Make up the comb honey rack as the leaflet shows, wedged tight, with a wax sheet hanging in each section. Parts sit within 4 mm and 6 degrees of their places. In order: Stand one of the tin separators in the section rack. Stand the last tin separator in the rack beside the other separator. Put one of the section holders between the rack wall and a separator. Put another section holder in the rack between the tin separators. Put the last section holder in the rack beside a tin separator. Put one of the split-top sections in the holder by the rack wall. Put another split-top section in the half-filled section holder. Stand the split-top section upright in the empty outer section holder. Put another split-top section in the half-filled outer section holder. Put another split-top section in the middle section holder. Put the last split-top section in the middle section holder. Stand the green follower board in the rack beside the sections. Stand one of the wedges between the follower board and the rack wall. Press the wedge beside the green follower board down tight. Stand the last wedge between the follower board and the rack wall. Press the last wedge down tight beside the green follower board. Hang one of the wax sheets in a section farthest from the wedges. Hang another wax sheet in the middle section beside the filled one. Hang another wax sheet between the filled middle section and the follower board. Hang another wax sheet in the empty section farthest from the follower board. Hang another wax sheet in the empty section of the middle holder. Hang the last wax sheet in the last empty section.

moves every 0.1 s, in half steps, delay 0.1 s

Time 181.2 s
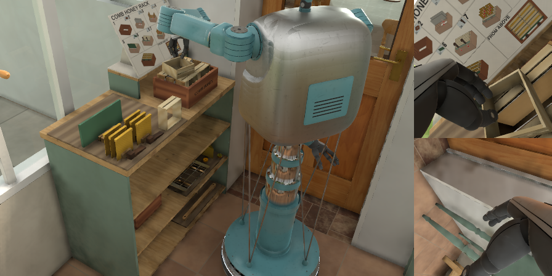C536 R646807622540552425576527559096t515488623i521606624m504606625e634706646 L472706691494600495585502448018t515470624i524437625m506436625e469638615

Lt500496500i500505500m500505500
Lt500496500i500506500m500505500
Lt500496500i500506500m500505500
Lt500496500i500506500m500505500
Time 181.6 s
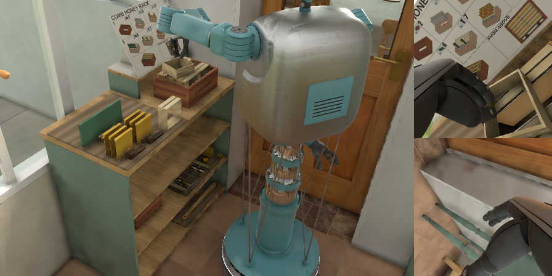C536 R646807622540552425576527559096t515488623i521606624m504606625e634706646 L472706691494600495585502448007t516465624i524443626m506442625e469638615

Lt500496500i500505500m500505500
L500500500500502500500t499503500i500494500m500495500
L502500502499510506500t499507500i499491499m500492500
L505500503498518512500i500491499m500492500
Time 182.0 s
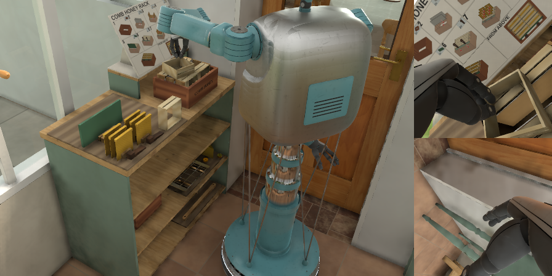C536 R646807622540552425576527559096t515488623i521606624m504606625e634706646 L472706691494600495585503447004t515463624i524445626m506443625e469638615

L509498507499524516500t500504500i500495500
L509498507499530518500
L509500507497532521500
L509500507498532523500
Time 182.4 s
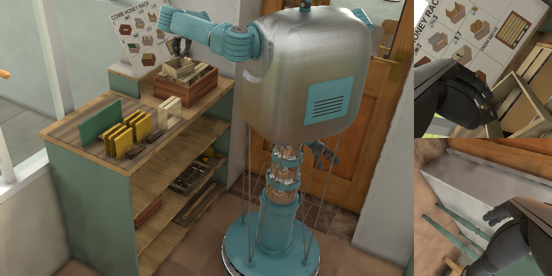C536 R646807622540552425576527559096t515488623i521606624m504606625e634706646 L473706692480598496572512431016t515469624i524438625m506438625e469637615

L511500506498534523500
L511498506497534521500e500488500
L507500507497532521500
L509500507497532521500
